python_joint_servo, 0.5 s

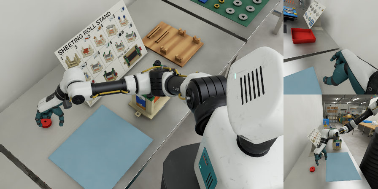R joints 5 45 93 52 -53 13, 493 -442 142, 12 26 -96, 99 -15 8, 41, tips 15 8 125, 15 85 126, 6 44 75, -10 40 67, -22 39 60. Torso joints 451. Base. Camera 282 245 1233, -12 -56 -82, -98 22 0
arm.servo_j([0.079, 0.794, 1.624, 0.914, -0.924, 0.234])
arm.gripper.move(0.041)
arm.move_thumb(0.015, 0.008, 0.125)
arm.move_index(0.015, 0.085, 0.126)
arm.move_middle(0.006, 0.044, 0.075)
arm.move_ring(-0.010, 0.040, 0.067)
arm.move_little(-0.022, 0.039, 0.060)
torso.move(0.451)
base.move(0.000, 0.000, 0.000)

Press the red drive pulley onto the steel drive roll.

arm.servo_j([0.196, 0.643, 1.507, 0.554, -0.990, -0.042])
arm.move_thumb(0.015, 0.009, 0.124)
arm.move_little(-0.021, 0.039, 0.060)
